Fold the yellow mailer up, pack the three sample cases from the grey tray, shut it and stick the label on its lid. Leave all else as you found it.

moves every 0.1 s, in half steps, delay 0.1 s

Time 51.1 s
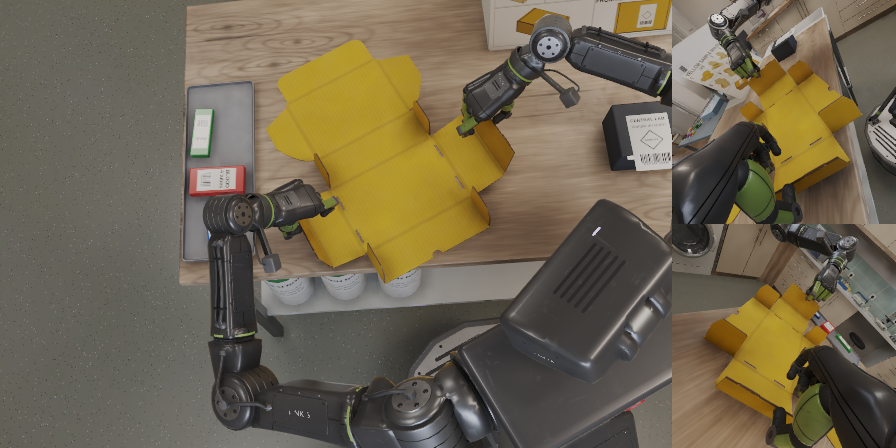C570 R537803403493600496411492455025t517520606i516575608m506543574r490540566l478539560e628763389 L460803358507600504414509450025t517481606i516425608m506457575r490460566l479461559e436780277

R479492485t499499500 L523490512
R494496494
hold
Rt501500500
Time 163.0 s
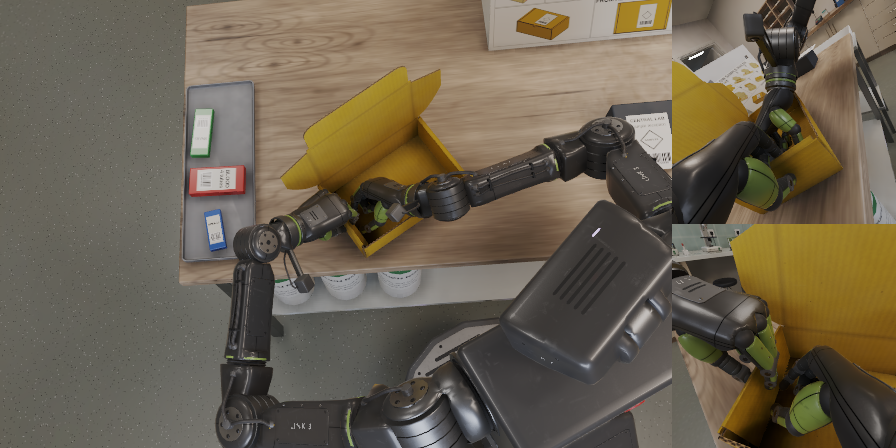C570 R478821365450580467445501584010t514529624i515564625m507544575r490540566l479539560e589787382 L473814359527594520423533445000t516463622i516442624m507454562r490457556l478458551e437784265

R495496492 Li507531482
R493496491
Ri500502501
R495498492
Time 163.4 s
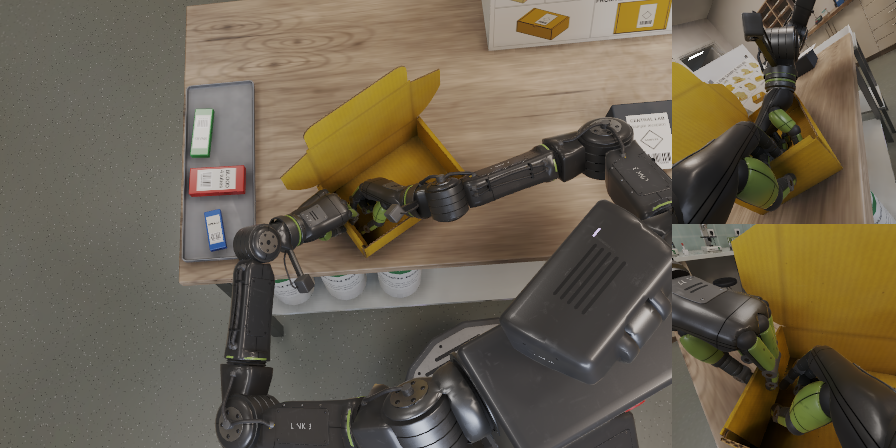C570 R478821364450580467445501584010t513529624i515564625m507544575r490540566l479539560e589787382 L473814359527594520423533445000t516463622i516443624m507454563r490457556l478458551e437784265

R493498491t504499500
hold
Rt505499500
R493496491
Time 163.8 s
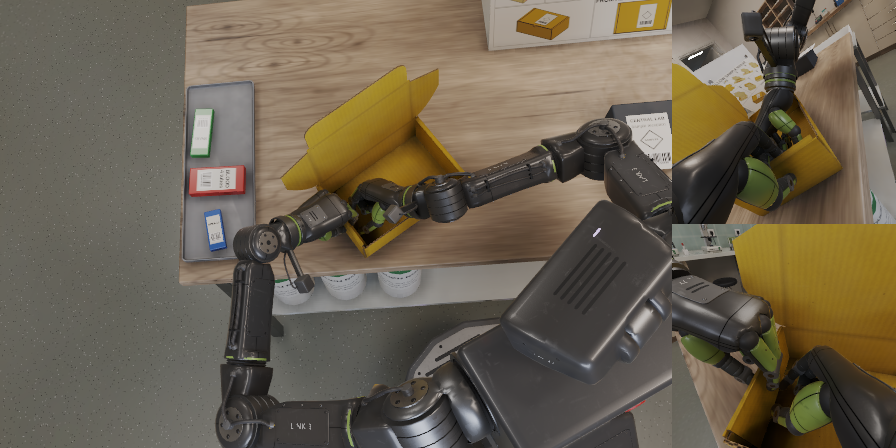C570 R477821364450580467445500584010t513529624i515564625m507544575r490540566l479539560e588787382 L473814359526594520423533445000t516463622i516443624m507454563r490457556l478458551e437784265

hold
Rt506499501i500503501
hold
Rt507500501
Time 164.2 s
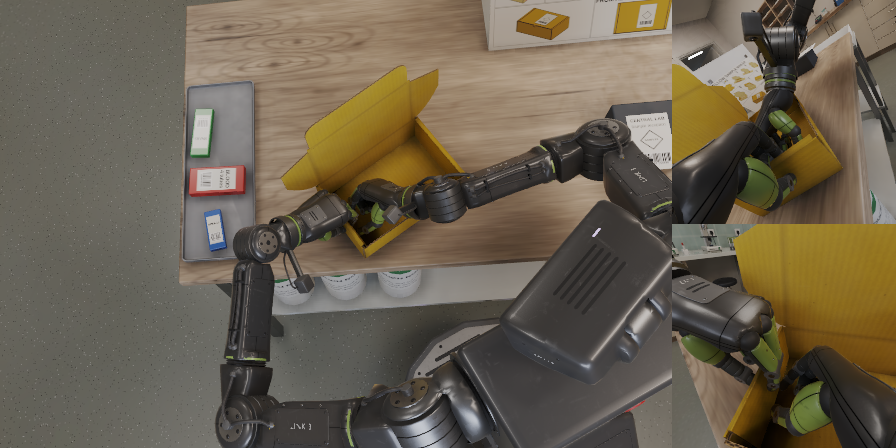C570 R477821364450580467445500584010t513529624i515564625m507544575r490540566l479539560e588787382 L473814359526594520423533445000t516464622i516443624m507454563r490457556l478458551e437784265

hold
R494496490t508499500 L509502501
R493496489i500504501
R490496489 L511502502
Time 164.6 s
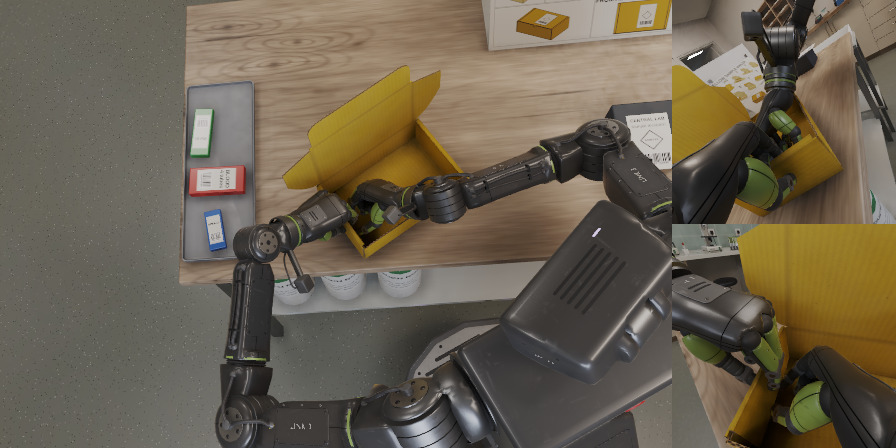C570 R477821364450580467445500584010t513529624i515564626m507544575r490540566l479539560e588787382 L473814359526595519423533445000t516464622i516444624m507454563r490457556l478458551e437784265

R490496489t508499500i500504500 L512500503
R491494488
R489494487t509500500 L514500504
R488494486 Lt505469484i506528483
